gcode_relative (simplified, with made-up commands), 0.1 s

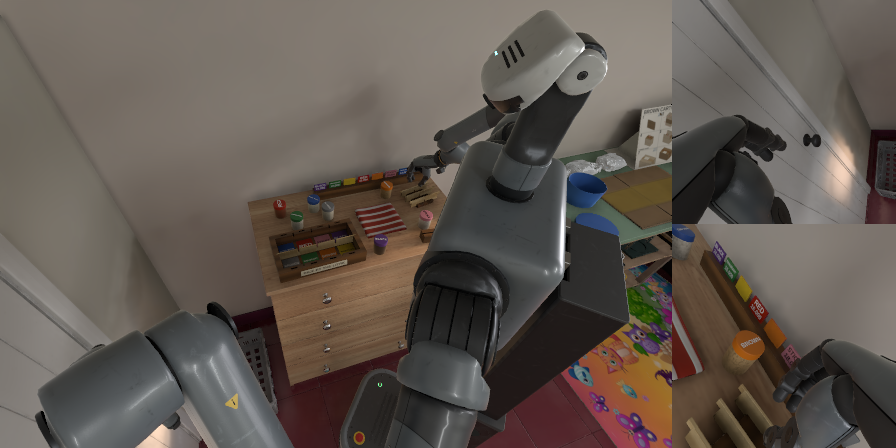R 284 -621 86, 7 -1 -100, 96 -28 7, 25, tips 17 26 124, 25 67 125, 6 67 124, -13 40 67. L 397 457 457, 0 0 -100, -100 0 0, 96, tips 17 13 122, 29 -106 123, 6 -107 125, -18 -107 121. Base. Camera 116 473 920, 30 -63 -72, -89 -45 2

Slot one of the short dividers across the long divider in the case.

T1 G91 G1 X-4.6 Y-9.6 Z-1.8 A0.1 B0.0 C-3.6 S24.2
